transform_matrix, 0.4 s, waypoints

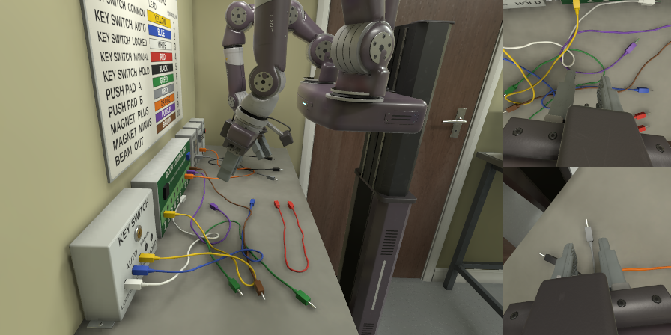R 245 -119 86, -45 39 -80, 67 74 -1, 31. L 351 260 168, 36 -10 -93, -26 -96 1, 31. Base. Camera 309 877 419, -2 -93 -36, -100 1 4
right matrix: -0.591 0.671 -0.449 0.245 0.546 0.742 0.390 -0.119 0.595 -0.014 -0.804 0.086; gripper: 0.031
left matrix: 0.897 -0.263 0.357 0.351 -0.242 -0.965 -0.103 0.260 0.371 0.006 -0.929 0.168; gripper: 0.031
base: 0.000 0.000 0.000

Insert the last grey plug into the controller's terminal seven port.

right matrix: -0.589 0.678 -0.439 0.224 0.558 0.735 0.386 -0.100 0.585 -0.017 -0.811 0.029
left matrix: 0.897 -0.263 0.356 0.352 -0.242 -0.965 -0.103 0.260 0.371 0.007 -0.929 0.167
